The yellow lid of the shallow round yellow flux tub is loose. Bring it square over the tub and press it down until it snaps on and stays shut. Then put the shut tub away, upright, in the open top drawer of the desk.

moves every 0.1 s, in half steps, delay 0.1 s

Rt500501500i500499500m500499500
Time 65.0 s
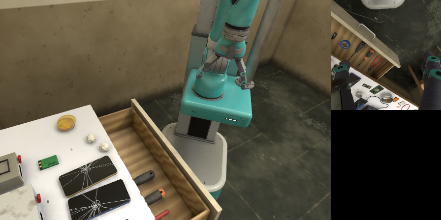C541 R549587387500600500597500478106t500437622i510562623m490562623e561536452

R491504494500512500500t500509500i500491500m500491500
R476508484497528501500t500512500i500488500m500488500
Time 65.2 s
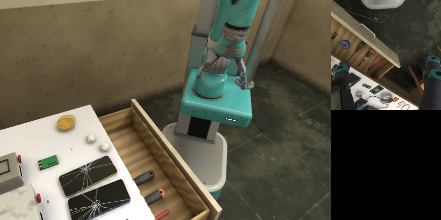C541 R548587387500600500597500474106t500439623i510560624m490560624e561536451

R455516472495550502500t500511500i500489500m500489500
R438524462492572503500t500509499i500491499m500491499
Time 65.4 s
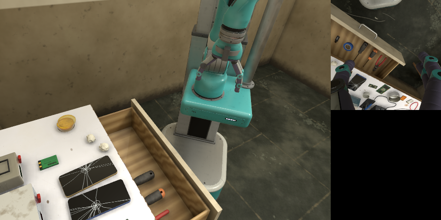C541 R544588384499600498591500458090t500447623i510551624m490551624e560536449

R424530459490584503500t500506500i500497500m500497500
R415532460488590502500t500502500i500496500m500496500
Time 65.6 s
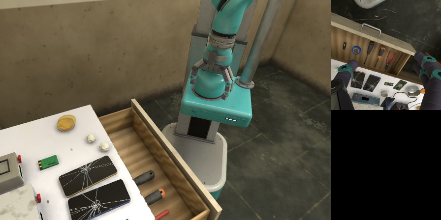C541 R536592380497600496574499432081t500452622i510547623m490547623e557537445

R412534463487592501500t500505502i500493501m500493501
R407536468484594502500t500499500i500498500m500498500
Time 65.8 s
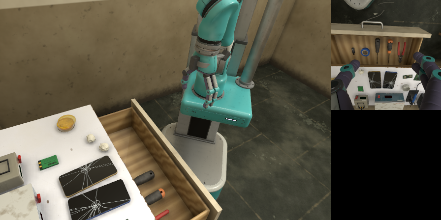C541 R526595376495600493547496412079t500452623i510546624m490546624e554538441

R405536473485594500500t500504500i500496500m500496500
R403536479483594500500t500517499i500487500m500487500
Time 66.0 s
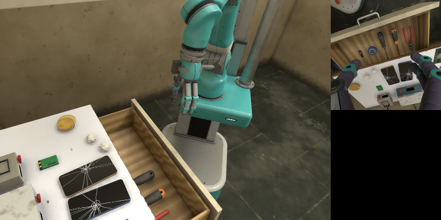C541 R516599373492599489514491401076t500453623i510544624m490544624e550540437

R399538484481594499500t500503500i500498500m500498500
R399540490481594499500t500496499i500504499m500504499
